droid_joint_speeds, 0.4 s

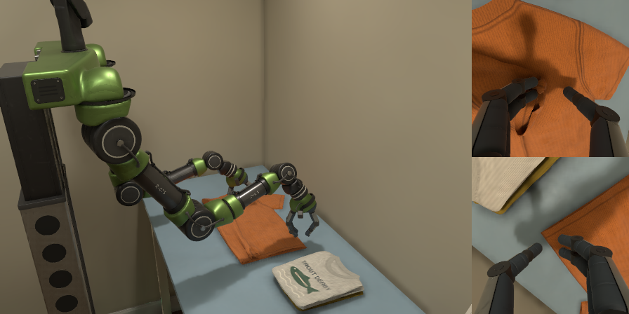R joints -12 27 79 -26 -76 -138, 674 -143 865, 0 0 -100, -86 51 1, 24, tips 0 -21 146, 12 20 147, -12 20 146. L joints 1 2 103 15 -53 157, 595 208 832, 25 0 -97, 92 -30 24, 39, tips 0 29 145, 12 -28 147, -12 -27 147. Torso joints 609. Base. Camera 37 -1225 1693, 32 86 -39, 93 -36 -3

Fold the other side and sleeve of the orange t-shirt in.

[0.00, 0.00, 0.00, 0.00, 0.00, 0.00, 0.81, 0.000, 0.000, 0.000, 0.000, 0.000, 0.000, 0.000, 0.000, 0.000, 0.01, 0.10, -0.11, 0.01, 0.01, -0.01, 0.68, 0.000, 0.000, 0.000, 0.000, 0.000, 0.000, 0.000, 0.000, 0.000, 0.000, 0.000, 0.000, 0.000]
